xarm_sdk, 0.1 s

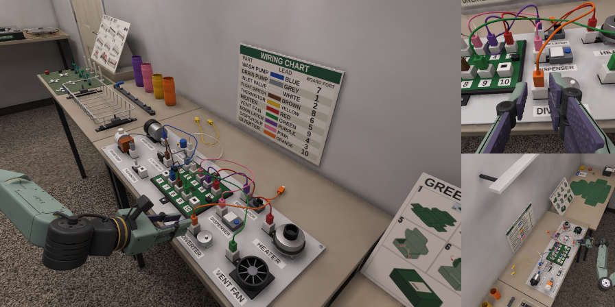R 756 -35 939, 87 5 -49, -1 -99 -11, 26. Base. Camera 548 -439 1450, 56 60 -57, 75 -66 3
arm.set_servo_cartesian([755.6, -34.5, 938.7, -167.1, -59.9, -11.5])
arm.set_gripper_position(187)
base.move(0.0, 0.0, 0.0)

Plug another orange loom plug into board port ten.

arm.set_servo_cartesian([744.6, -34.6, 966.7, -165.8, -52.5, -15.2])
arm.set_gripper_position(214)
